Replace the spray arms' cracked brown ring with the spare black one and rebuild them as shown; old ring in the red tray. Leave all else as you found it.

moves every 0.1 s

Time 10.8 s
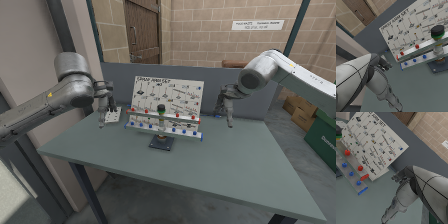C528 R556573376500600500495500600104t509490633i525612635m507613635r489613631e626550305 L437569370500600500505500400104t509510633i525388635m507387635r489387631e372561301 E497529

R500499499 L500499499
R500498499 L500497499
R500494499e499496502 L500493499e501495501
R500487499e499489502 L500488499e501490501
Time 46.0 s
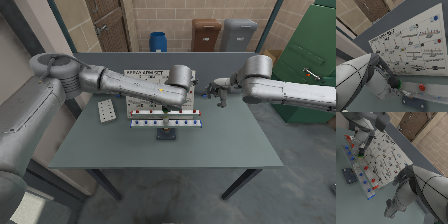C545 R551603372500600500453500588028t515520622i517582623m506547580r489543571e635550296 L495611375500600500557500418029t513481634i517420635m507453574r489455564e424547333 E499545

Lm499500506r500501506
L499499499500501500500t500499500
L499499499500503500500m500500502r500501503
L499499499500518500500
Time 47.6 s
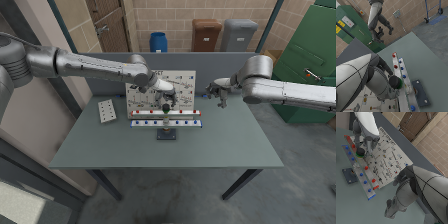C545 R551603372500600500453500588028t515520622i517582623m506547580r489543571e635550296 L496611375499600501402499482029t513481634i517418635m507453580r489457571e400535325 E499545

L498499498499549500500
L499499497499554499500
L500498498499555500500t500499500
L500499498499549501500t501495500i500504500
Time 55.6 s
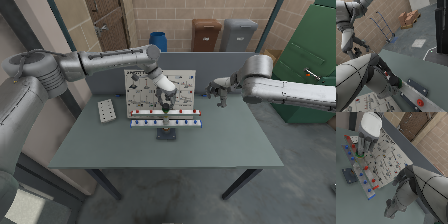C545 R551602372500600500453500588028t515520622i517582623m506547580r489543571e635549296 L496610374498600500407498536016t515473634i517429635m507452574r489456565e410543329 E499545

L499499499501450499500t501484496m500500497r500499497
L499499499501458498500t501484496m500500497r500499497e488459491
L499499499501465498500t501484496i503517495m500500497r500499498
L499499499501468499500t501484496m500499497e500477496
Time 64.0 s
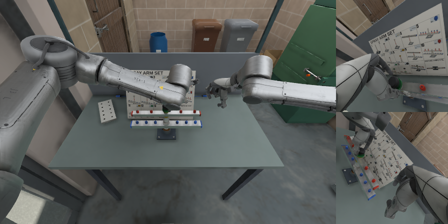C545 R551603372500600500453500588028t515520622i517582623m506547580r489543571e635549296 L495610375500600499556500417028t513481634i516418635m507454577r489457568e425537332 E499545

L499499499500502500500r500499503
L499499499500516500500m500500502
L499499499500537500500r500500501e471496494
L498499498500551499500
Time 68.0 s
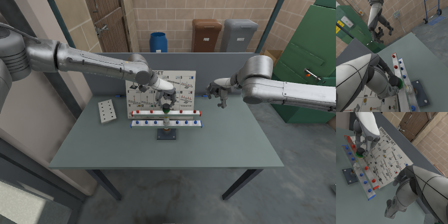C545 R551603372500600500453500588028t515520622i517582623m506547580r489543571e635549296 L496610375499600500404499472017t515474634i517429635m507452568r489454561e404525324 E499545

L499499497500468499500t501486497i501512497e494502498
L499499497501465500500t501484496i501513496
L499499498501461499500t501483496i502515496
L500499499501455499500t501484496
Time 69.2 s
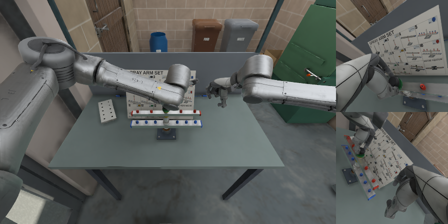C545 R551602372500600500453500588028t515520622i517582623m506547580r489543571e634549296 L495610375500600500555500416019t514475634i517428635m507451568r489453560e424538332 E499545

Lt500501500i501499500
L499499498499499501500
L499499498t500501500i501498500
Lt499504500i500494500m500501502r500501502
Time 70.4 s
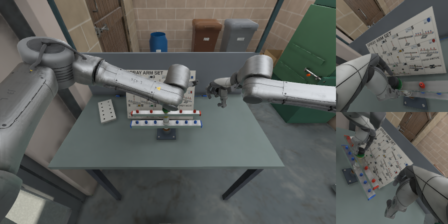C545 R551603372500600500453500588028t515520622i517582623m506547580r489543571e634549296 L495610375499600499542500409029t513481634i516418635m507453580r489457571e421537332 E499545

L498499498500554499500e454496488
L498499498500556499500
L499498498500556499500e460494485
L500499498500555499500
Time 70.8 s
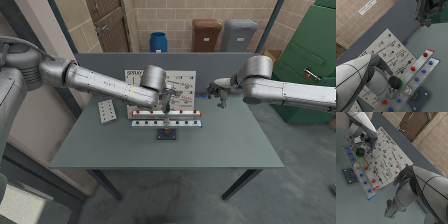C545 R551603372500600500453500588028t515520622i517582623m506547580r489543571e635550296 L496610375498600499464499407029t513481634i516418635m507453580r489457571e404535326 E499545

L500498498500550499500
L500498498499545498500e502468495
L499498499499539498500
L499496501500533498500
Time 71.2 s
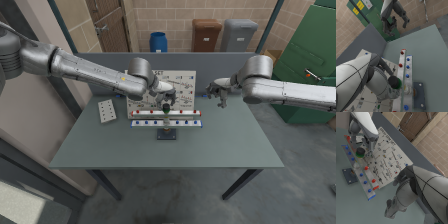C545 R551603372500600500453500588028t515520622i517582623m506547580r489543571e635549296 L496611374499600499414499449029t513481634i516418635m507453580r489457571e403523324 E499545

L499497501501529499500e508503504
L500498499501528500500e494536506
L498500497500532501500e494557509
L497500498499542500500
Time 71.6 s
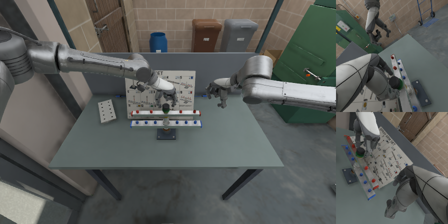C545 R551603372500600500453500588028t515520622i517582623m506547580r489543571e635550296 L496610375499600501400499491029t513481634i516418635m507453580r489457571e402533326 E499545

L498500498499550500500
L500499497499555500500
L500499497499553500500t500497500i500503500e553519516
L500499497499546501500t501495500i500505500
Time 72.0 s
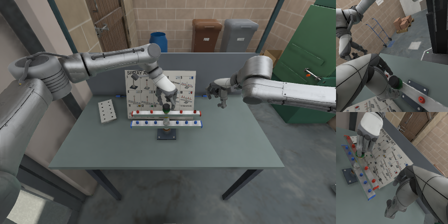C545 R551603372500600500453500588028t515520622i517582623m506547580r489543571e635549296 L495610374501600500421501561028t513481634i516418635m507453580r489457571e416547331 E499545

L499498498500537501500t501495500i500505500
L498499498500528502500t501496500i500505500
L497500499500520502500t501496500i500505500
L498499499501513502500t500501500i500505500
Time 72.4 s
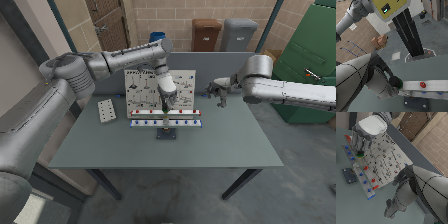C545 R551603372500600500453500588028t515520622i517582623m506547580r489543571e635549296 L495610374501600499454501589020t514476634i516425635m507453580r489457571e430549333 E499545

L498499499501507501500i500505500
Li500505500
L499499499500501501500t500496499i500503499
L498499499500501501500t501490499i501508498m500500498r500499498
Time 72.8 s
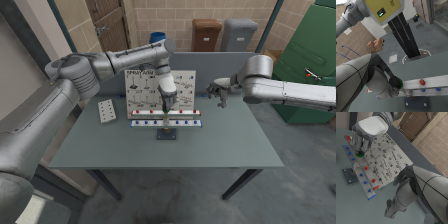C545 R551603372500600500453500588028t515520622i517582623m506547580r489543571e635549296 L495610374501600500460501592020t514477634i516428636m507453580r489457571e433549334 E499545

Lt501489498i501509497m500500496r500500497
L499499499501501500500t500490498i501510497r500500497
L499499499501494500500t500491498m500500497r500500497e498499500
L499499499500474500500t500491499m500500497r500500497
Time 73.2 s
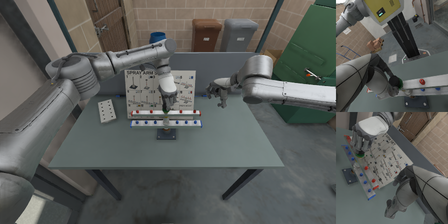C545 R551603372500600500453500588028t515520622i517582623m506547580r489543571e635549296 L495610374500600500458500591017t514474634i516428635m507453576r489456568e432548333 E499545

L499499499500456500500t501490498i502511497m500500497r500500497e456495495
L498499499500449500500t501488497i502512497m500500497r500500497
L498499499500448499500t501486497i502514497m500500497r500499497
L499499499501448499500t501485497i502516496m500500497r500499497e455482486
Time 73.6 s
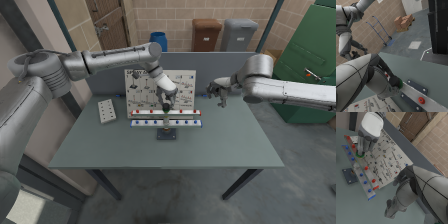C545 R551602372500600500453500588028t515520622i517582623m506547580r489543571e635549296 L496609374499600500410499544017t515474634i517429635m507453572r489456564e412544330 E499545

L499499498501450499500t501484496i502518495m500500497
L499499499501457499500t501484496i502517495m500499497r500499498e479468489
L499499499501462499500t501483496e493458491
L499499499501465499500t501483496m500499499r500499499
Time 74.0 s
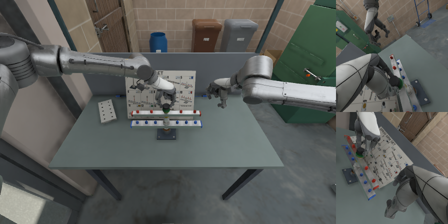C545 R551603372500600500453500588028t515520622i517582623m506547580r489543571e635549296 L496610375498600500402498481017t515474634i516429635m507452568r489455561e403530325 E499545

L499499499501468499500t501483496r500499499e505468495
L499499498500470499500t501483496
L499500497500470499500t501483496
L499500498500462499500t501483496
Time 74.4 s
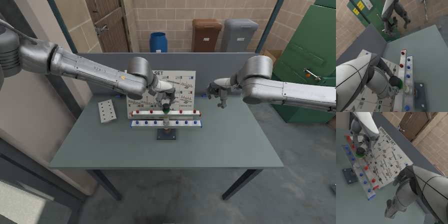C545 R551603372500600500453500588028t515520622i517582623m506547580r489543571e635550296 L495610375499600499420499439017t515474634i516429635m507452568r489454560e401525323 E499545

L499499498501454500500t501483496e504528507
L500499498501449500500t501483496
L500499499501448500500t501483496e529511513
L500500499500448500500t501483496
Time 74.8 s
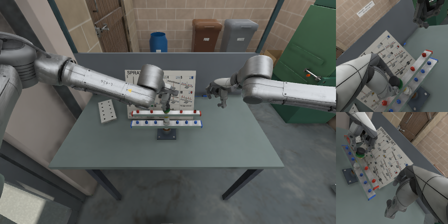C545 R551603372500600500453500588028t515520622i517582623m506547580r489543571e635549296 L496610375500600499479500402017t515474634i516429635m507452568r489454560e406533327 E499545

L500499499500448501500t501483496e544503514
L499499499500448501500t501483496
L500499499500451502500t501483496e546504510
L500498498500467502500t501483495
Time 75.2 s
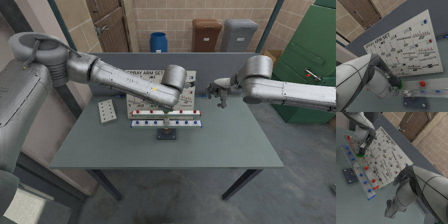C545 R551603372500600500453500588028t515520622i517582623m506547580r489543571e635550296 L495610375501600500551499414017t514474634i516430635m507452568r489454560e423535332 E499545

L500496498t501482495
L500494499t500483496
L499491499t500483496
L499489498t500483496
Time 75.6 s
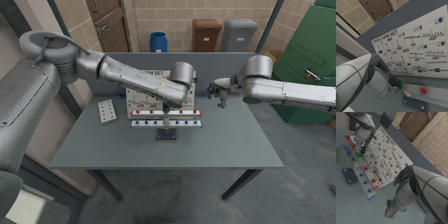C545 R551603372500600500453500588028t515520622i517582623m506547580r489543571e635550296 L495608375500600500560500420017t515474634i516429635m507452568r489454560e427534332 E499545

L499489498t500488497i502511497
L499492498t499493499i501507499
Lt499493499
Lt499492498i501507498r500500501
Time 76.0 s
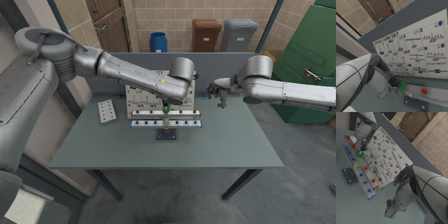C545 R551603372500600500453500588028t515520622i517582623m506547580r489543571e635549296 L495605375500600500560500420018t514475634i516429636m507452568r489454560e426532332 E499545

Lt499492499
Lt499492498
L492500497500501500500t499492498
L483500496500504500500t499492499m500500501
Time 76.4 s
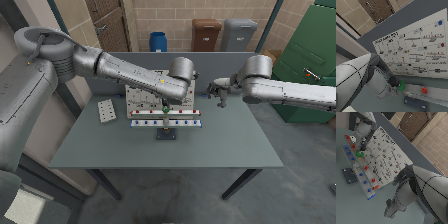C545 R551603372500600500453500588028t515520622i517582623m506547580r489543571e634549296 L494605374499600500560500420018t514475634i516429635m507452568r489454561e425533332 E499545

L471500494500508500500t499492499
L461500492500511500500t499492499e456496489
L452500490500513499500t499491498i501508498e446495483
L447501489500514500500t499489498i501510498m500500499e439496477
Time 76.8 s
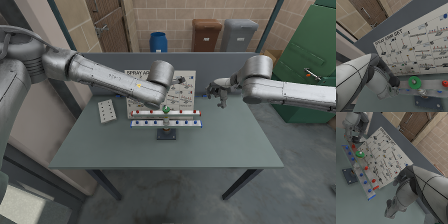C545 R551603372500600500453500588028t515520622i517582623m506547580r489543571e635549296 L479605372500600500547500412018t514475634i516429635m507452569r489454561e407531327 E499545

L445501488500515500500t500487497i502511497e440499472
L445501488499516500500t500486497i502513497r500500499e440499466
L445501489499516500500t500484496i502515496e441500461
L445502489500515500500t500483496i502516495e445500457
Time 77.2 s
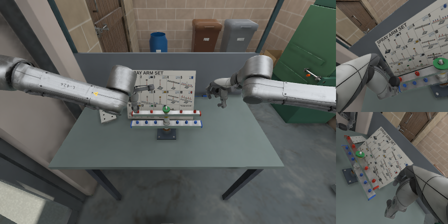C545 R551603372500600500453500588028t515520622i517582623m506547580r489543571e635549296 L456606367499600500525500403017t515474634i517429635m507452568r489454560e382530313 E499545

L446506489500515500500t500483496e451500455
L449513489500514500500t500483496e459504457
L458526491500512499500t500483496e468512465
L468539494500508499500t500483496
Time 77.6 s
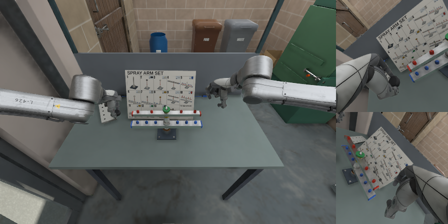C545 R551603372500600500453500588028t515520622i517582623m506547580r489543571e635550296 L436612363500600500505500400017t515474634i517430635m507452568r489454560e364532295 E499545

L482548497500505500500t500483496
L493553498t500483496
L499555498t500483496e506536511
L501554499t500483496
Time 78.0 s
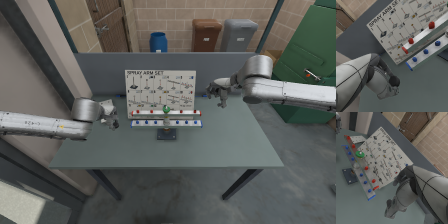C545 R551603372500600500453500588028t515520622i517582623m506547580r489543571e635549296 L431635362499600500500500400017t515474634i517430635m507452568r489454560e362545294 E499545

L501549499t500483496
L500544498t500483496
L500533499t500483496
L500524499t500483496e506516505
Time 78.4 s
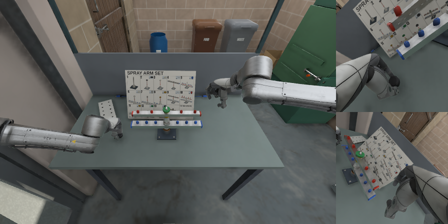C545 R551603372500600500453500588028t515520622i517582623m506547580r489543571e635550296 L431654362500600500501500400017t515474634i517430635m507452568r489454560e364559296 E499545

L501516499t500485496i502513496m500499500e505511504
L500512499500500500500t499491498i501508498e504509503
L500507499t499492499i501506499
Lt499492499
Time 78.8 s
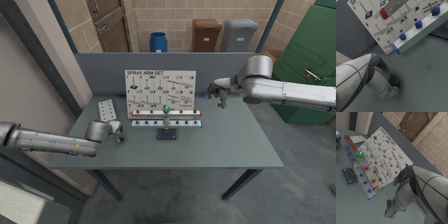C545 R551603372500600500453500588028t515520622i517582623m506547580r489543571e635549296 L431659362500600500500500400018t514474634i517429635m507451568r489454560e366563297 E499545

Lt499492498r500500501
Lt499492498i501508498m500501501
Lt499493498
Lt499493498
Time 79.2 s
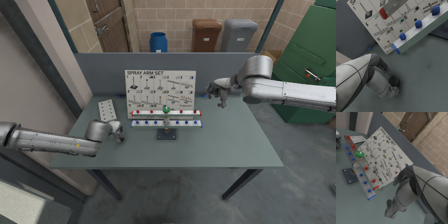C545 R551603372500600500453500588028t515520622i517582623m506547580r489543571e635549296 L431659362500600500501500400018t514475634i517429635m507452569r489454561e366563297 E499545

Lt499492498
L501499499t499492499
Lt499492499
Lt499492499
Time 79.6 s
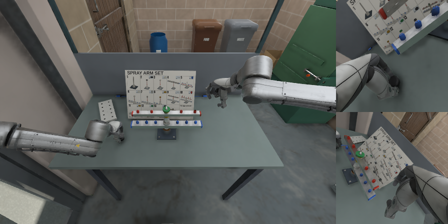C545 R551603372500600500453500588028t515520622i517582623m506547580r489543571e635549296 L431659362500600500500500400018t514475634i517429635m507452569r489454561e366563297 E499545

Lt499492498i501507498
Lt499492498
R497500499500501500500 Lt499495499i500504499
R492503500500505500500 Lt500499500i500501500
R485507500500509500500 Lt500501500i500499500
